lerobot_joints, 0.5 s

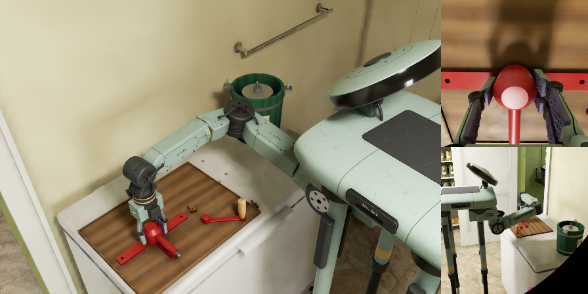R joints -5 106 -89 96 -75 89 93, 531 427 36, 0 0 -100, 15 -99 0, 57. Torso joints 613. Base. Camera -339 749 1067, 65 -44 -62, -59 -81 -4
{"j1.pos": -5.2, "j2.pos": 105.5, "j3.pos": -89.4, "j4.pos": 96.0, "j5.pos": -74.5, "j6.pos": 88.9, "j7.pos": 92.7, "grip.pos": 47, "t1.pos": 613.3, "forward.pos": 0.0, "left.pos": 0.0, "turn_left.pos": 0.0}

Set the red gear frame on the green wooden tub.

{"j1.pos": 2.4, "j2.pos": 109.6, "j3.pos": -82.8, "j4.pos": 98.6, "j5.pos": -69.7, "j6.pos": 93.7, "j7.pos": 93.8, "grip.pos": 39, "t1.pos": 612.2, "forward.pos": -0.1, "left.pos": 0.0, "turn_left.pos": 0.0}
